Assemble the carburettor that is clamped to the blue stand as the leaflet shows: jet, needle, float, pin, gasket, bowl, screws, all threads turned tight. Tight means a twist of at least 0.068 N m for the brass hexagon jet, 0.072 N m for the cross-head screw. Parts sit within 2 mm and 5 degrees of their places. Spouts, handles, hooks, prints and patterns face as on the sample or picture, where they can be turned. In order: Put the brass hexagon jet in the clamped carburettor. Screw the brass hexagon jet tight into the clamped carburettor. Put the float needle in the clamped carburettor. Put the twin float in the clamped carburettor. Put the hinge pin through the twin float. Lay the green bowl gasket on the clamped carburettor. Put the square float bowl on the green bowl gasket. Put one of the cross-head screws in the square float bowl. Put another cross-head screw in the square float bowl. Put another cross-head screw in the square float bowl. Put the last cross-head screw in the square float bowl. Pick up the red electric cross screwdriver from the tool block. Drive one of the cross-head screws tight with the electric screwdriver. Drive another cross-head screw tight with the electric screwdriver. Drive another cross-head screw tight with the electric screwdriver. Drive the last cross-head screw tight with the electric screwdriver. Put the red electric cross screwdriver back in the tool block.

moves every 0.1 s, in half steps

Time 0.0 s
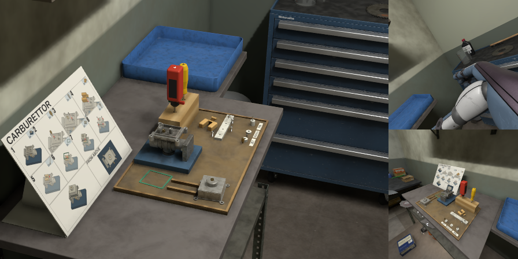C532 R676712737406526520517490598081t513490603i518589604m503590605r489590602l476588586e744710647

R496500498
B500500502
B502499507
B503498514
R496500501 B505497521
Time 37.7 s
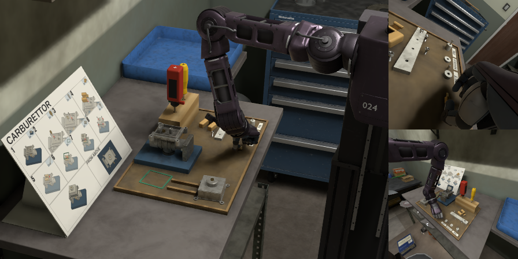C532 R542778658495598517568491573008t515524590i515555591m505536563r492534556l482533550e520675650

R500500493516538508500
R500500493516538508500
R500500493516540508500
R501500494516538508500
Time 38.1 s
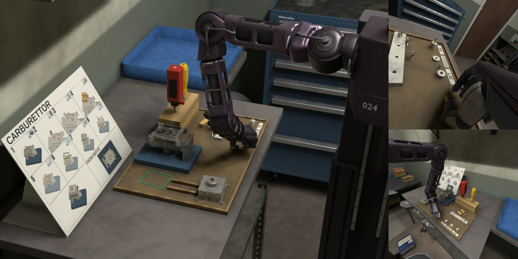C532 R542778657496596528585489551009t515524590i515555591m505536563r492534556l482533550e519676649

R501500494516538508500
R501502494518538507500
R500502493518540507500
R500500493516540508500
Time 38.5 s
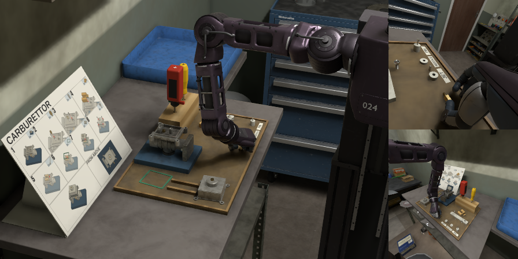C532 R542778656500592540596488526009t515524590i515555591m505536563r492534556l482533550e519678647

R500500493516540508500
R501500494516538508500
R500500493516538508500
R498500494516538508500
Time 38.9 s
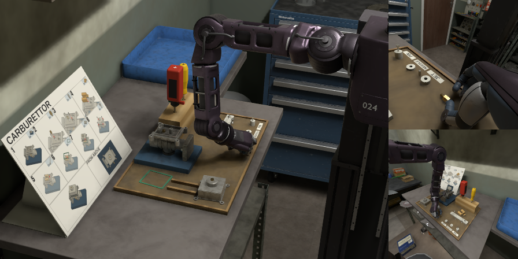C532 R542778656507587549600492499009t515524590i515555591m505536563r492534556l482533550e518679646

R498500494516538508500
R499500496513534508500
R499500496512530506500
R500500497509522506500
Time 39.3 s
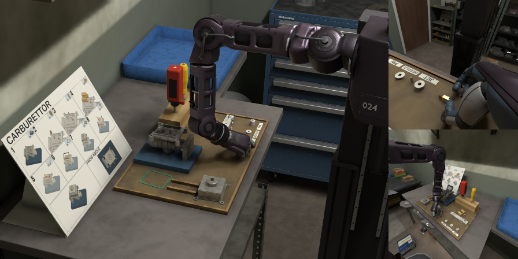C532 R541778655515583554597498477009t515524590i515555591m505536563r492534556l482533550e518679646

R500500497507516502500
R500500497504508502500
hold
hold
R504502502
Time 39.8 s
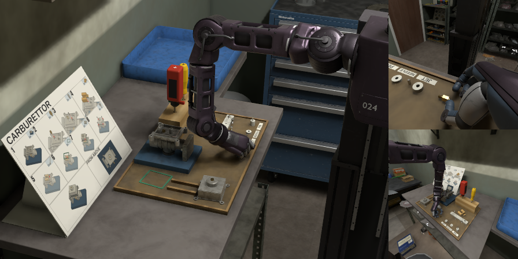C532 R541778655516582555596500472009t515524590i515555591m505536563r492534556l482533550e518680646

R506506505
R506508508
R505508506
R503508508498498501500
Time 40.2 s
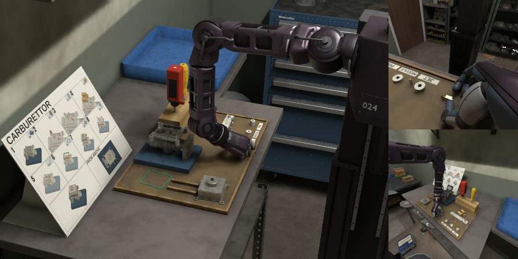C532 R542780657516582555596500472009t515524590i515555591m505536563r492534556l482533550e518681645

R503508508
hold
R503502500
hold
hold
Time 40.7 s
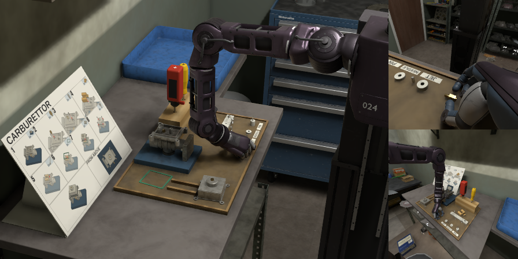C532 R542781658516582555596500473009t515524590i515555591m505536563r492534556l482533550e517681644

Rt500505500i500495500
hold
Ri500495500
Ri501495500
